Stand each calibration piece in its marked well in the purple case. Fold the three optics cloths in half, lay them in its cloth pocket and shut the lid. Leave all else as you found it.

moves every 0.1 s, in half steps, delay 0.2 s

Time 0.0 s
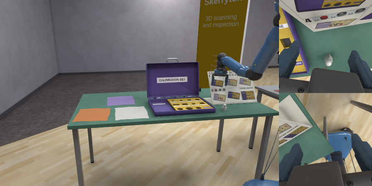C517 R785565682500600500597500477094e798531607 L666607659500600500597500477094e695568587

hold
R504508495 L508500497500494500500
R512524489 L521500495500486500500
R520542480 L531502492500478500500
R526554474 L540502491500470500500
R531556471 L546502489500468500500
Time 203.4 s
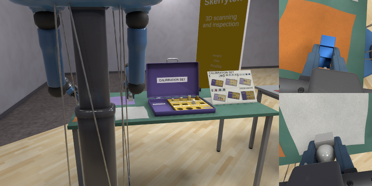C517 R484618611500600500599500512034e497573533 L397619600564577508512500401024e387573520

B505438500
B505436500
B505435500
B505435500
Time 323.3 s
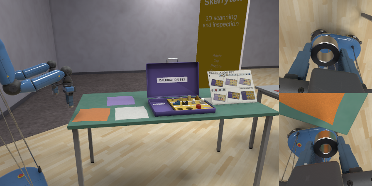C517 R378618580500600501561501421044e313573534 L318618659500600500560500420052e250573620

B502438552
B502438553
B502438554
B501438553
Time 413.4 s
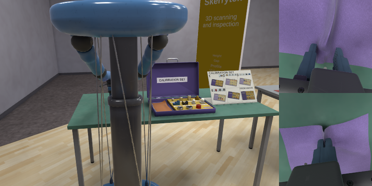C517 R478642694500600500517500401002e503568620 L433647687500600500517500401034e426566610

L500504500499500498500
hold
hold
hold
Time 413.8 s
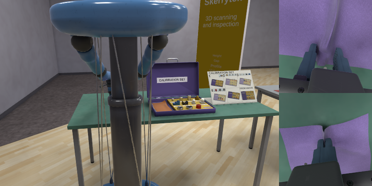C517 R478642694500600500517500401002e503568620 L433648687501600500516500401034e426564611

L500502500
L500504500
L500504500
L500506500
hold
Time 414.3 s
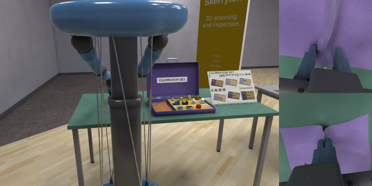C517 R478642694500600500517500401002e503568620 L433649687501600500516500401034e426564612

L500502497
L500502497
L500504500500500500492
hold
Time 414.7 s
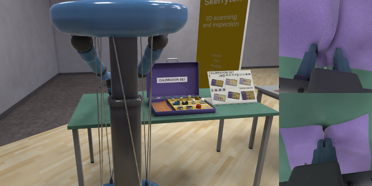C517 R478642694500600500517500401002e503568620 L433649687501600500516500401034e426563612

hold
hold
L500504500500500500494
hold
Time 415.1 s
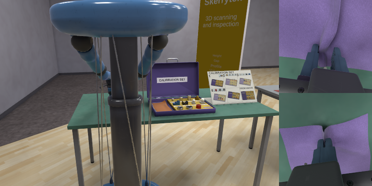C517 R478642694500600500517500401002e503568620 L433649687500600500516500401027e426562613

L500504497500500500493
hold
L499502498500500500494
hold
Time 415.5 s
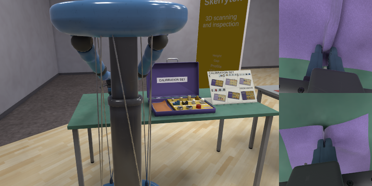C517 R478642694500600500517500401002e503568620 L433649687500600500516500401015e426562613

L500504500500500500495
hold
hold
hold
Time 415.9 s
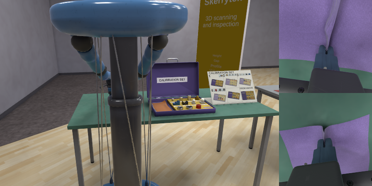C517 R478642694500600500517500401002e503568620 L433649687500600500516500401003e426562613

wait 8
L499502498
hold
L500504500
hold
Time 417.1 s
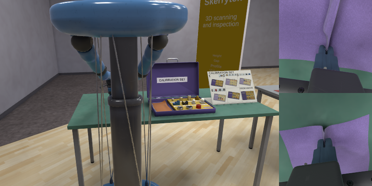C517 R478642694500600500517500401002e503568620 L433649687500600500516500401003e426562613

hold
hold
hold
hold
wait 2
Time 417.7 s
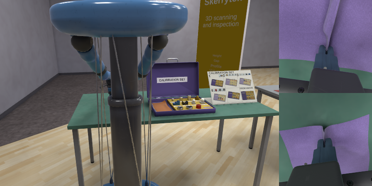C517 R478642694500600500517500401002e503568620 L433649687500600500516500401003e426562613

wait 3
L499502498
hold
L500504500
hold
hold
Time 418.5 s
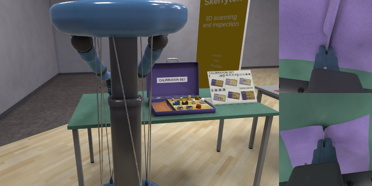C517 R478642694500600500517500401002e503568620 L433649687500600500516500401003e426563612

hold
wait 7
L499502498
hold
L500504500
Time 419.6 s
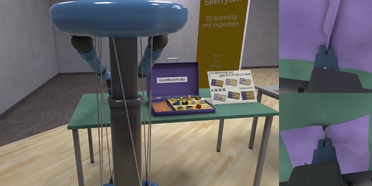C517 R478642694500600500517500401002e503568620 L433649687500600500516500401003e426562613

hold
hold
hold
hold
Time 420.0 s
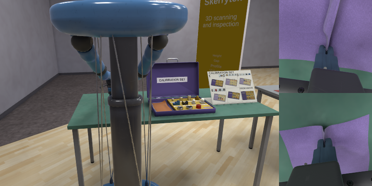C517 R478642694500600500517500401002e503568620 L433649687500600500516500401003e426562613

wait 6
L499502498
hold
hold
hold
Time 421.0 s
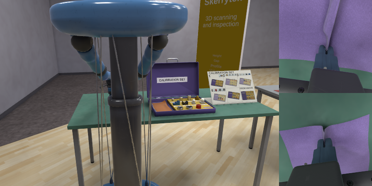C517 R478642694500600500517500401002e503568620 L433649687500600500516500401003e426562613

Le499508496
L499498498
L499492498
L497484500
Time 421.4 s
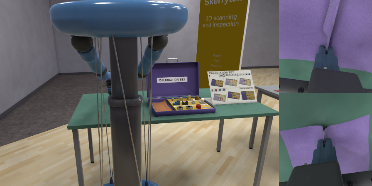C517 R478642694500600500517500401002e503569620 L433649687500600500516500401003e426563612

L495480496
L495480496
L496482498
L496482498
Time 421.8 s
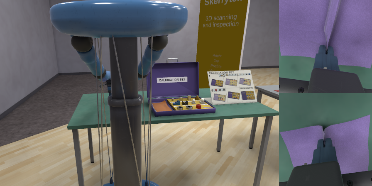C517 R478642694500600500517500401002e503569619 L432646687500600500516500401003e426567610

L496482498
L496486498
hold
hold
